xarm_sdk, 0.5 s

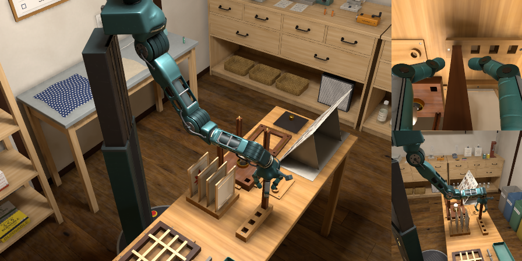R 518 -243 144, 0 0 -100, -92 -40 0, 43, tips 0 -30 153, 25 15 152, -26 15 152. Base. Camera 342 -1400 1407, -6 77 -63, 100 4 -5
arm.set_servo_cartesian([518.1, -243.2, 144.2, 180.0, 0.0, -66.5])
arm.set_gripper_position(245)
arm.move_thumb(0.0, -29.8, 152.7)
arm.move_index(25.4, 14.6, 152.3)
arm.move_middle(-25.8, 14.9, 152.2)
base.move(0.0, 0.0, 0.0)

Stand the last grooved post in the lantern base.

arm.set_servo_cartesian([517.9, -243.1, 142.8, 179.9, 0.1, -66.5])
arm.set_gripper_position(152)
arm.move_thumb(0.0, -19.3, 152.7)
arm.move_index(18.5, 11.0, 152.3)
arm.move_middle(-19.0, 11.3, 152.2)
